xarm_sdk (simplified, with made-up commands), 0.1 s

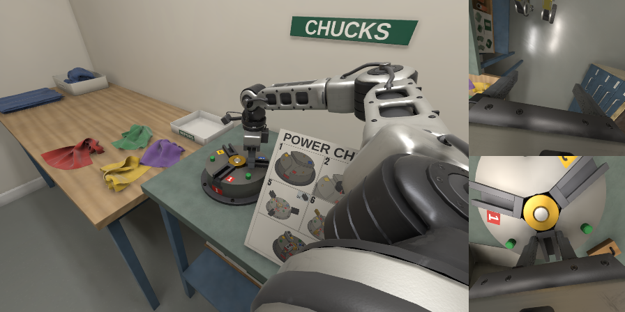R 385 -544 944, -1 0 -100, 50 -87 0, 39. L 357 188 1307, 0 0 -100, 0 100 0, 110. Base. Head -53 36. Camera 93 -70 1358, 49 -65 -58, -79 -61 0
right.set_servo_cartesian([384.9, -544.3, 944.3, -179.9, 0.6, 29.9])
right.set_gripper_position(301)
left.set_servo_cartesian([357.1, 188.3, 1306.9, -180.0, 0.0, -179.9])
left.set_gripper_position(850)
base.move(0.0, 0.0, 0.0)
head.move(-52.6, 35.6)

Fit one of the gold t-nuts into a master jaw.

right.set_servo_cartesian([385.1, -544.7, 943.8, -179.9, 0.6, 29.9])
left.set_servo_cartesian([357.0, 188.3, 1307.1, -180.0, 0.0, -179.9])
base.move(-0.2, 0.0, 0.0)
head.move(-52.6, 35.5)
